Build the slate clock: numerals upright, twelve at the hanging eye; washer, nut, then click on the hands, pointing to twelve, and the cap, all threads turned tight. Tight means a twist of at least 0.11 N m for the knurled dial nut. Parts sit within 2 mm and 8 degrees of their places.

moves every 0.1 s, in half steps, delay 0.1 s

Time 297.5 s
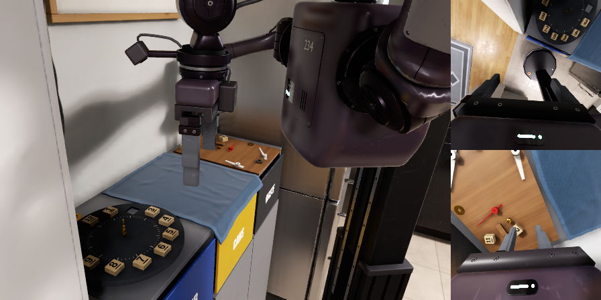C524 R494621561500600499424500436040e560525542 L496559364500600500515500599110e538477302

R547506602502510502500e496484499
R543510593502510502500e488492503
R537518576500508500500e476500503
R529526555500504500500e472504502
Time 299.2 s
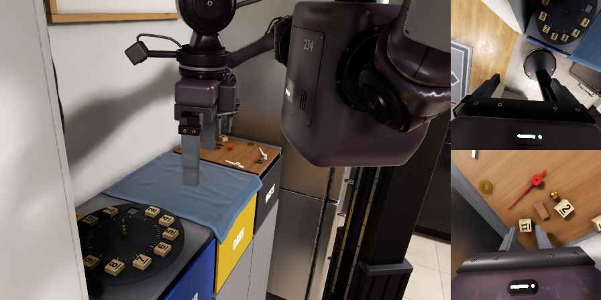C524 R505631586500600500419500442040e554524543 L496559364500600500515500599110e538477302

R504510499
R504522499500502500500
R504520499
R502514498
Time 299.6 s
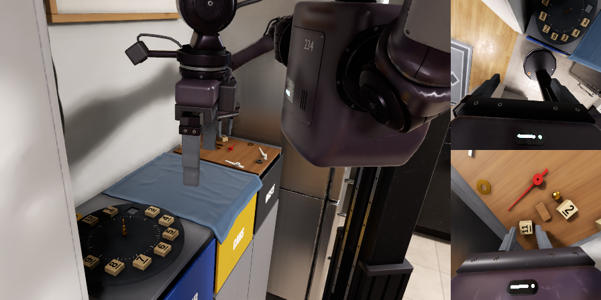C524 R506635586501600500418500443040e552524543 L496559364500600500515500599110e538477302

R502510498
R503506497
R502502500
R502502498500500502477
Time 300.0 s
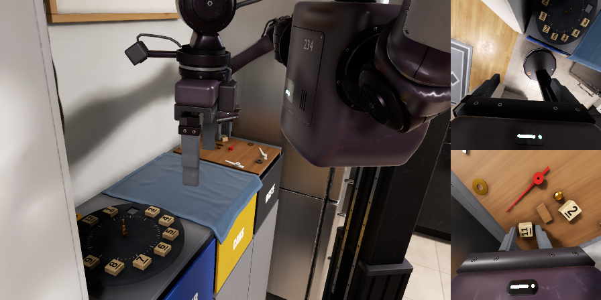C524 R506637586500600500418500443040e550525543 L496559364500600500515500599110e538477302

R503500497
hold
hold
hold
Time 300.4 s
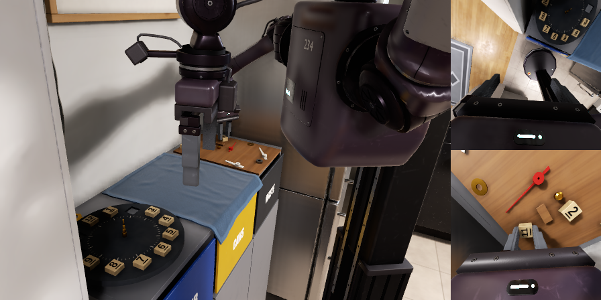C524 R506637586500600500418500443027e551525543 L496559364500600500515500599110e538477302

hold
R502496500
R502480500
R501464496
R497448486500496500500
R490440474500490500500
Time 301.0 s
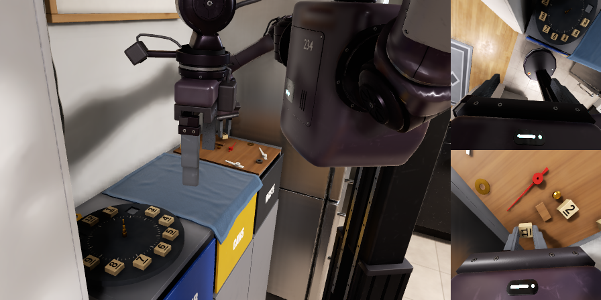C524 R506632585500600500418500442027e555523542 L496559364500600500515500599110e538477302

R480446445500484498500e526496498
R465460418500474498500e520502498
R453476400500468500500
R449488390498464500500
